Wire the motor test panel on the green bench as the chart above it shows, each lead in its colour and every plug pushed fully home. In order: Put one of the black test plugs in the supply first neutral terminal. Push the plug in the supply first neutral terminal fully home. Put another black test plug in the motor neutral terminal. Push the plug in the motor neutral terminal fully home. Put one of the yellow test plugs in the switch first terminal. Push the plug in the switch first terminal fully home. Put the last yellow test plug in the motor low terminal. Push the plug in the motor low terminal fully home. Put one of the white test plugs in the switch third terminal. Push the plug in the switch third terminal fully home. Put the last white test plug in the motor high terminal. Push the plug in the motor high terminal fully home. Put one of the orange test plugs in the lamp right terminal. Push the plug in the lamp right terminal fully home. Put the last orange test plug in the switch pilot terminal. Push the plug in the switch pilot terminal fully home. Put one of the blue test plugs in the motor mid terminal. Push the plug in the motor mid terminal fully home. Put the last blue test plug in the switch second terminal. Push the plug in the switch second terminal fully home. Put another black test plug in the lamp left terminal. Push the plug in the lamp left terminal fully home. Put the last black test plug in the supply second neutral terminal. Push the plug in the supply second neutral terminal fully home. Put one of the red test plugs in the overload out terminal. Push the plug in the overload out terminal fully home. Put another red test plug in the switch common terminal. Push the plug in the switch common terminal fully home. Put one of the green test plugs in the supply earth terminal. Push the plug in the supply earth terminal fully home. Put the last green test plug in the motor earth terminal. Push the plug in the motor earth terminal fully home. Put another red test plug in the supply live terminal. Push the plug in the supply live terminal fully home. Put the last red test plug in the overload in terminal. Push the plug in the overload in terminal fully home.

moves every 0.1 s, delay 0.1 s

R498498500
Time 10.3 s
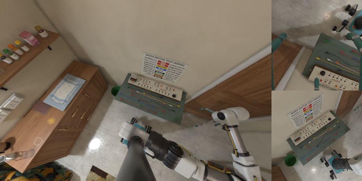C565 R652713276500600500411500546175t500404700i583548700m417548700e638654186

B500504501
B501515505
R497498501 B503530509
B504544512
B505553515
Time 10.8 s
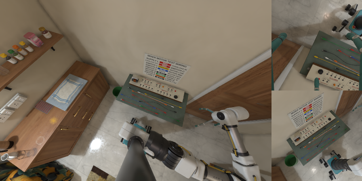C565 R649713278499600501411499546175t500404700i583548700m417548700e634654188

B505558518
B505559518
B505555517
B504546514
B503535511
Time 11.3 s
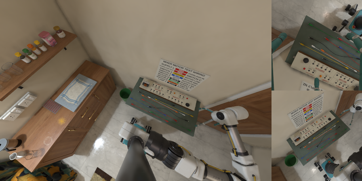C565 R652712276501600500411501546175t500404700i583548700m417548700e641655184

B502522507
hold
hold
hold
hold
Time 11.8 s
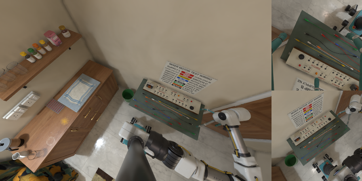C565 R655712274500600500411500546175t500404700i583548700m417548700e640652184

hold
hold
hold
hold
hold
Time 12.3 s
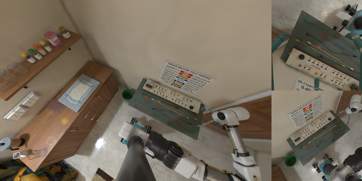C565 R652712276500600500411500546175t500404700i583548700m417548700e638654186

hold
R498499500 B500500500
R493502504500502500500t500506500i495497500m505497500
R486506510501505501500t500512500i490494500m510494500
R479510517501508502500t500512500i490494500m510494500
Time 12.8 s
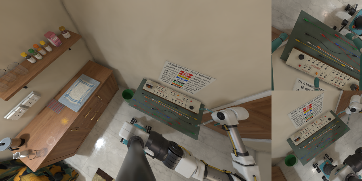C565 R651713277500600500412500547172t500408700i580546700m420546700e638654187

R474514522502511503500t500511500i491495500m509495500
R467518527502514503500t500511500i490495500m510495500
R462521530502517504500t500511500i490495500m510495500
R459523533503520505500t500511500i491495500m509495500
R458524534503522506500t500511500i491494500m509494500
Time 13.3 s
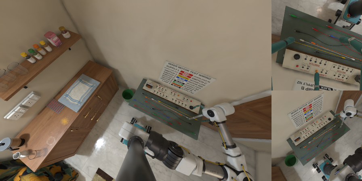C565 R638721288495600503424494564133t500427700i563537700m437537700e640666195

R458524533503524507500t500511500i491494500m509494500
R460523532502526508500t500511500i490494500m510494500
R461522530502528509500t500511500i490495500m510494500
R464521529502529510500t500511500i490494500m510494500
R465520527501529511500t500512500i490494500m510494500
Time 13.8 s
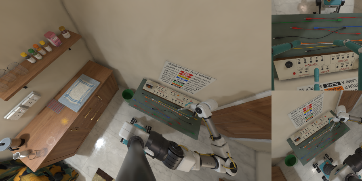C565 R620732303486599510455485588098t500445700i549528700m451528700e640681206

R467520526500530512500t500512500i490494500m510494500
R468519525500530512500t500512500i490494500m510494500
R469519525499531513500t500512500i490494500m511494500
R469518523498531513500t500512500i489494500m511494500
R470518523497531514500t500513500i489494500m511494500
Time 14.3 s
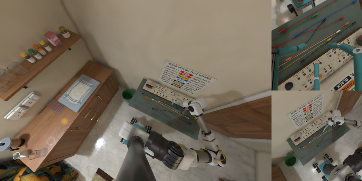C565 R606741315475595518503482598061t500465700i533519700m467519700e637693213

R471518523497531515500t500512500i489494500m511494500
R472518523496530515500t500506500i495497500m505497500
R472517522496530516500t500503500i495497500m505497500
R472517522495530516500t500504499i495497499m505497499
R472517522494530517500t500510497i488493496m512493496
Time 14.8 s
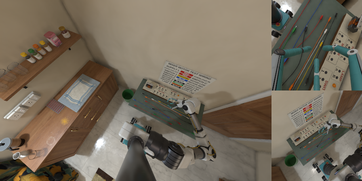C565 R593749326464589527551495586034t500478700i521512700m479512700e631704218

R472518522493529517500t500502499i497499499m503499499
R471519522492528518500t500496501i502501501m498502501
R471519523492527518500m494503502
R471519523491527519500t500497501
R470519523491526519500
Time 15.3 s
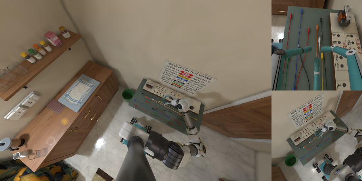C565 R580757336454582534580522555029t500479699i518510699m482510699e623716222

R469520524490525519500
R468521525490524519500
R467522526490523519500
R466523527489523519500
R465524528489521518500
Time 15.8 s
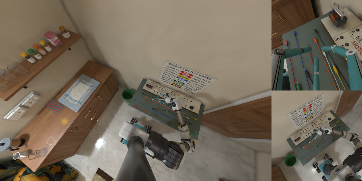C565 R566766348445572541583553517030t500478700i518510699m481510699e611728227

R463526529489520518500
R461528531490518517500
R460529532490517517500
R459530533490516516500
R458532533491514515500
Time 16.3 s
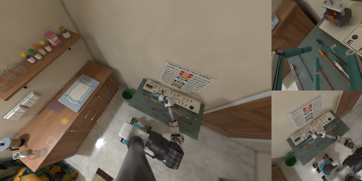C565 R550778362438563546565575484030t500478700i518510699m481510699e594738236

R460532531492512513500
R464531529493510511500
R469529525495507507500
R474527521497505504500
R481524514
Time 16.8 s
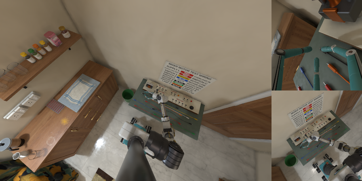C565 R534792375434557549547582467030t500478700i518510699m481510699e578743247

R488520509
R493512504
hold
hold
hold
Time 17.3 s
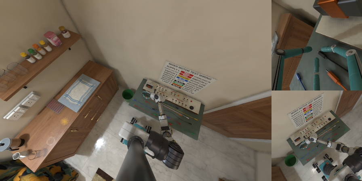C565 R530799379435557550545582465030t500478700i518510699m481510699e573743251

hold
hold
hold
R498499499
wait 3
R499505499500502500500
R500510498500504500500t500501500m501500500
R499514498
R499513499t500503500i498499500m502499500
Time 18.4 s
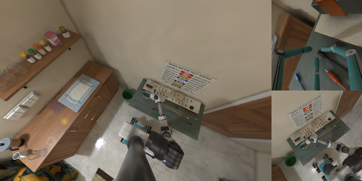C565 R530801378436557551545582464030t500479700i518510699m481510699e572744250

R499511500500501500500t500502499i497498499m502499499
R500508500t500508498i489494497m510494497
Rt500504500i497498500m503498500
R499502499i498500501
Rt500502501i504503502m496504502
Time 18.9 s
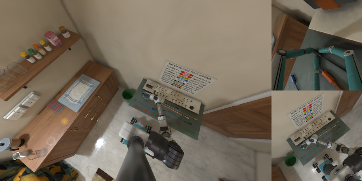C565 R530805378437557552544582463014t500486698i511505698m488506697e571744250

Rt500505498i494498498m506498498
Rt500512495i484492494m516492494
Rt500518492i474487488m525487489
Rt500514494
Rt500512496i476491490m523491491
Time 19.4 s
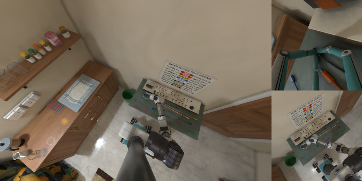C565 R530806378437557552544582463002t500495695i508501697m491501696e571744250

Rm523491490
hold
Ri476491489
R499499500
R499495500m524491490
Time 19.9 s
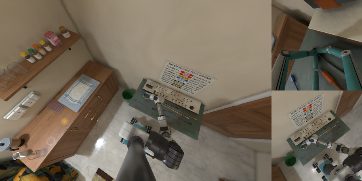C565 R530806378437557552544582463001t500496695i508500697m491501697e571744250

R499490500
R500482500
R502475501500500499500
R506466502501499495500
R510459504502498489500
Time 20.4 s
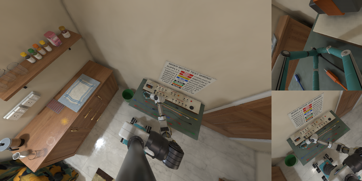C565 R531799378437558552545582463001t500497695i508501697m492502697e572744249

R515451506503496482500
R519447507503495476500
R522448509503493470500e524485522
R522452509502492466500
R523457510501490464500
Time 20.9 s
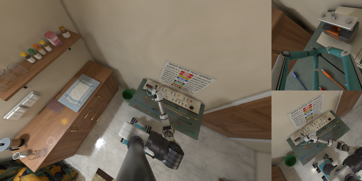C565 R540779381455573551572564471000t500497695i508501697m492502697e578741253

R522462510500489462500
R523466511498488462500
R523470512497487461500
R525475513495487461500e512465544
R527479513493487461500e510464542
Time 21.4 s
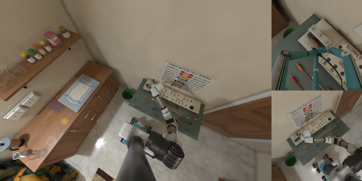C565 R554765386495589546598512487000t500497695i508501697m492502697e586730269

R530484514491487463500e506464540
R532491516490487464500e502466536
R536503517489488465500
R538515518488489467500
R536529517488490471500
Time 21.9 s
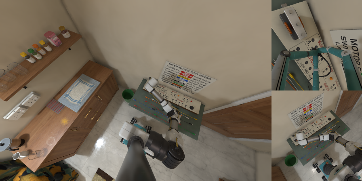C565 R571761392538585536590457509000t500497695i508501697m492502697e588715286

R531539515490492475500
R523545510493494482500e481498512
R515545506496496489500
R509539504498498494500
R504531502
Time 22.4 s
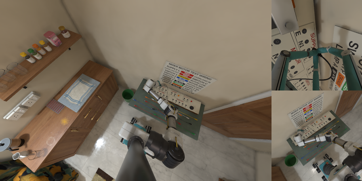C565 R585779397559575530571434524000t500497695i508501697m492502697e580711293

R501519500
hold
hold
hold
hold
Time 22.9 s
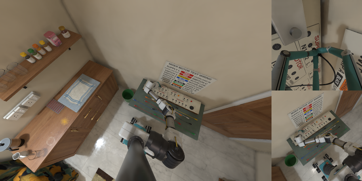C565 R586785397560574530570433525000t500497695i508501697m492502697e577713293

R502501501501500500500
R506502501502500499500
R506502501
hold
hold
R498499499
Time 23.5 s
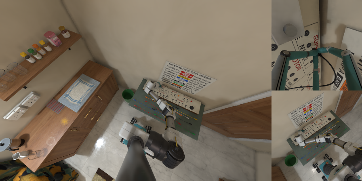C565 R588786398561573531570432523000t500497695i508501697m492502697e577714293

hold
hold
hold
hold
hold
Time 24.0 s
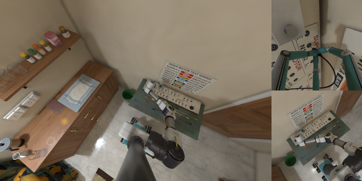C565 R588786398561573531570432523000t500497695i508501697m492502697e577714292

hold
hold
hold
hold
hold
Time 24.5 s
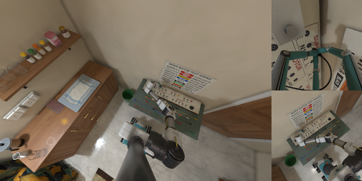C565 R588787398561573531570432523000t500497695i508501697m492502697e577714292

hold
R499501500500500499500
R499503500500500498500
R499504500
R499504499
R499505499
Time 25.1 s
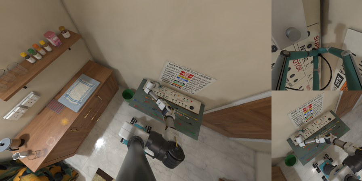C565 R588788398562572531569431523000t500497695i508501697m492502697e576714293

R498506499
R498506499
R498505499
R499505499
R499506499m523490489
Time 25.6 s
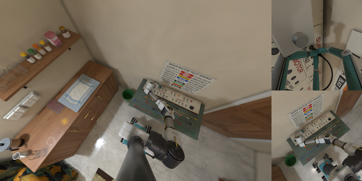C565 R588790398562572531569431523000t500498695i508501697m492502697e574715293

hold
hold
hold
R499501499i477490489m522489489
R499500500t500503499i483493493m516493493
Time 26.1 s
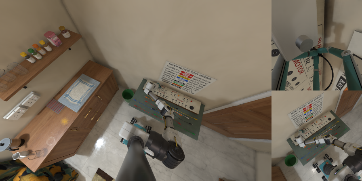C565 R588791398562572531568431523000t500498695i508502697m492503697e574715293

Rt500493502i496501499m504500499
Rt500487505i505506502m495505502
Rt500487504i506507502m494506502
R500499500499500501500i507507502m493506502
R502497500498499506500i504503501m496503501
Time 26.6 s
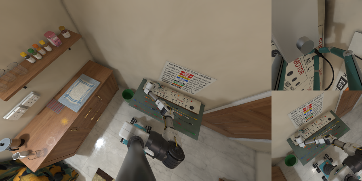C565 R588792398562572531569431523017t500485699i513507699m487507699e573715293

R503495500496499513500i501500500m499500500
R506494500494498520500m501499500e527489499
R507493502492497525500i499499500e528485500
R508492502492497527500e526483502
R507492502492496527500
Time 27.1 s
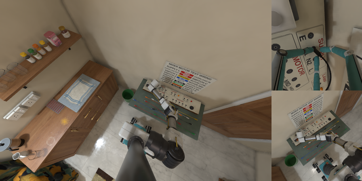C565 R589791398541588526583453530020t500483699i515508699m486508699e581712292

R506493502493497525500
R505494502494497521500t500503500i497499500m502499500
R502497501496498514500t500505500i496498500m504498500
Rt500505500i496498500m504498500
R499500499t500505500i496497500m504498500
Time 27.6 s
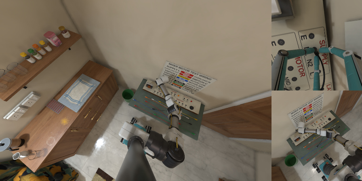C565 R589790399510598519591484537014t500487699i511507700m488507700e587706294

R499500499t500505500i496497500m504497500
R499501499t500501500i496497500m505497500
R499502499t500505498i493496497m507496497
R499504498t500514494i482490492m517490492
R499504498t500522491i473485486m527485486
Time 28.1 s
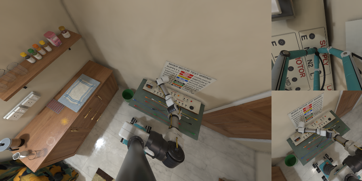C565 R589791399509598518591484537007t500490699i509505700m491505700e587706295

R499505498t500523491i471484486m528483486
R499507498
R499508497
R499510496
R499512496
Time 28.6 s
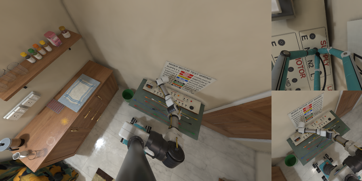C565 R590792399509598519591484537005t500493698i508505699m492506699e587706295

R499513496
R500514496
R500512497
R500512497
R500512497
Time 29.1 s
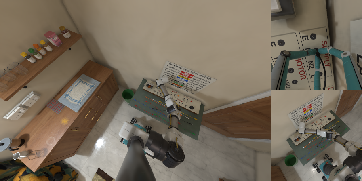C565 R590793400510598519591484537005t500493698i508505699m492507699e587707295

hold
hold
R500505498t500517493i475485487m524484488
R499500500t500506497i487492493m512491494
R499499500t500494501i501500499m498499500
R499498499t500490502i507503500m493502501
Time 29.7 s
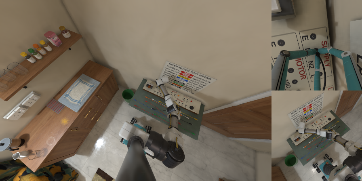C565 R590793399509598519591484537006t500492698i509505699m492507699e586706295

R499488497t500490502i507504501m492503501
R501476493i506504501
R507463484500499500500t500498500i502501500m498501500e531497484
R516459472499497499500t500501500e543497475
R529464457498494499500e552499463
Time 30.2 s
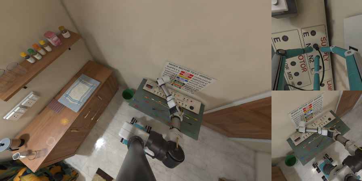C565 R591785395509598518591484538024t500482700i516509700m484509700e591706291

R539474444497491500500i499500500e555501452
R546487435496488500500e554501444
R548497432495485500500e549499442
R548506433494483499500e543496443
R547512434494482499500i498499499e537494444
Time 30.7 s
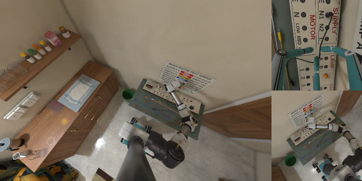C565 R609777370508598516583485553023t500483700i516509700m485509699e615707270

R546516436494482500500e533491444
R546520436495483500500
R545524438496486500500
R542527441497489500500
R536529450498493500500
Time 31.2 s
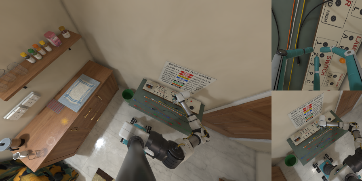C565 R630786341505599510567489573021t500483700i515509699m485509699e629704245

R529529460498495500500
R520527473
R511523483
R505515491
hold
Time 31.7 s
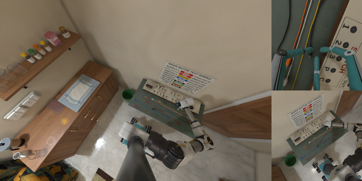C565 R640798327504600509562491578021t500483700i515509699m485509699e631703232

hold
hold
R499505498497482500500
R500511495495466500500
R501513494494462500500e502495512
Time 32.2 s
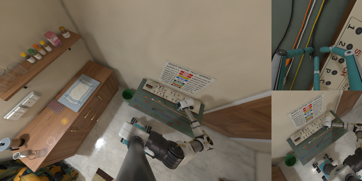C565 R641801327503600507553492584021t500483700i515509699m485509699e631704232

R500512494495469500500e501496510
R499509496497482500500
R499505497499492500500t500503500i499499500m502499500
Rt500505500i497498500m504497500
Rt500505500
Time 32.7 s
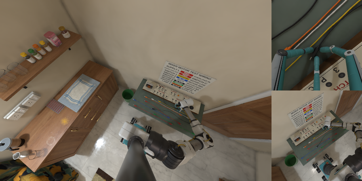C565 R641805324501600503521497598019t500484700i514508699m486508699e631703236

R499499499t500501500i501500500m503498500
Rt500505498i494497498m506496498
Rt500510496i488493495m512493495
Rt500514495i483490493m516490493
Rt500508497i493494497m507494496
Rt500505498i500497499m501497499
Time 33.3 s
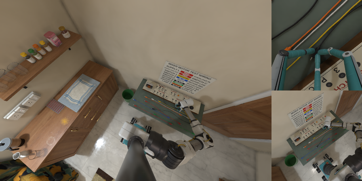C565 R641805324501600503521497598006t500488699i506506697m495506697e631703235

R497494498500501500500
R496489496501504500500i500497500
R492486492503510500500
R489488487504516500500
R486494485505520500500
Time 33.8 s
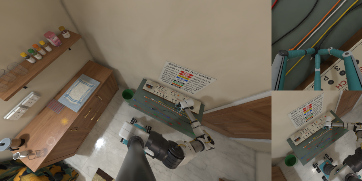C565 R639803322502600504528495596007t500488698i506506697m495506697e632702233

R487501485505520500500t500506499i498496499m502496499
R490507489504515500500
R493510493502509500500
R496508497t500503499i501498500m499497500
Rt500498500i505500501m494500501
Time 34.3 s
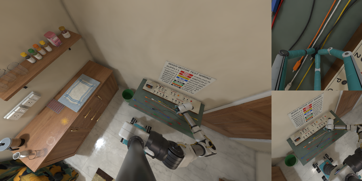C565 R635804318503600509550490586007t500488699i506507697m494506697e632703224

Rt500495501i508502502m491502502
Rt500495501i509502502m491503502
Rt500496501i507502502m493502502
Rt500497500i502501500m497501500
Rt500497500m499500500
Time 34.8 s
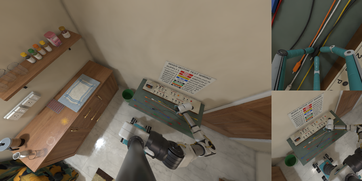C565 R635805318503599509550490586022t500484699i516509700m484509700e632703224

R498499499t500495501i501501500m499501500
R498494499t500495500
R499487499
R499478500t500498500
R499473500t500501500
R499478500t500502500
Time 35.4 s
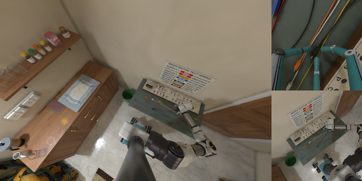C565 R635802318503599509550490586027t500478699i517510700m483510700e633702223

hold
hold
hold
hold
hold
R498497500498496497500
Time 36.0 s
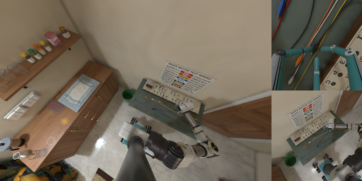C565 R635797318503600509550490586026t500480699i517510700m483510700e634700222

R497496500496491494500
R494496502493484491500
R492496502489479488500
R491498503485474486500e496504532
R490500504482470484500e493505538
